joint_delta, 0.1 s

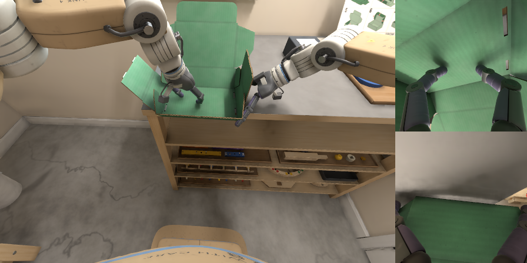R joints 98 22 -109 60 -36 42 -33, 549 -93 1, 6 72 -69, -100 2 -7, 126, tips 0 -102 126, 0 104 127. L joints 107 7 -100 74 -67 -1 43, 541 58 19, 37 -18 -91, 44 90 0, 50, tips 0 34 146, 0 -33 147. Torso joints 389. Base. Head 3 52. Camera 108 2 390, 61 4 -79, 6 -100 0

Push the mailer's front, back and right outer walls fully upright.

R520502511518488494516500t500500501i500498502 L492495493496504497495513t500502501i500489502
